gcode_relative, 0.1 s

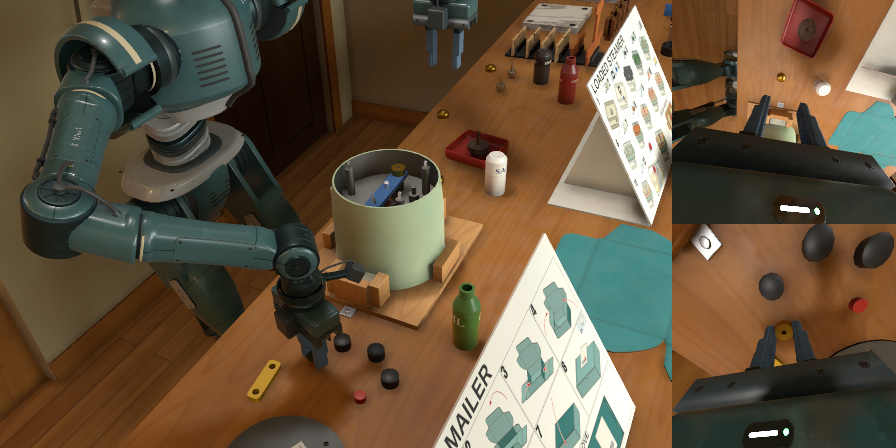R 452 -313 13, 1 1 -100, 93 -37 0, 24. L 427 267 255, 0 1 -100, 100 -1 0, 38. Base. Camera 882 -836 761, -45 66 -60, 86 50 -10

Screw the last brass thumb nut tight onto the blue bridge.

T1 G91 G1 X-0.7 Y3.8 Z22.7 A0.0 B0.0 C10.0 S0.2
